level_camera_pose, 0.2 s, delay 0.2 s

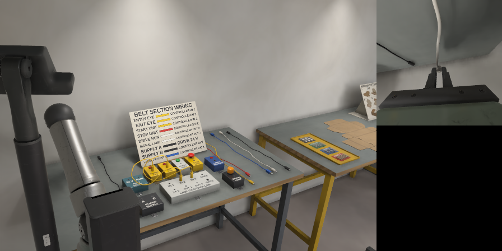R -552 803 1423, -23 68 70, -95 -1 -30, 13. Base. Camera 882, 1 39 92, 100 -3 0
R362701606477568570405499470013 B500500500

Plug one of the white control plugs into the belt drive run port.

R373685599505584553401499510000
